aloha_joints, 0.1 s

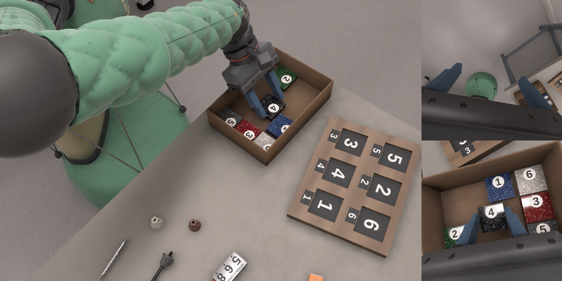R joints -36 134 29 142 71 -70 127, 570 -307 827, 39 -32 -87, -63 -78 0, 49. L joints 112 25 -93 87 110 -97 62, 809 13 1055, 0 0 -100, 0 -100 0, 110. Torso joints 452. Camera 569 -847 1582, -13 50 -85, 99 7 -12
[1.960, 0.433, -1.622, 1.510, 1.911, -1.701, 1.090, 1.00, -0.629, 2.331, 0.513, 2.480, 1.245, -1.218, 2.208, 0.45, 0.452]

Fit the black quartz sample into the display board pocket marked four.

[1.961, 0.433, -1.622, 1.511, 1.911, -1.701, 1.092, 1.00, -0.557, 2.310, 0.521, 2.473, 1.319, -1.223, 2.132, 0.36, 0.452]
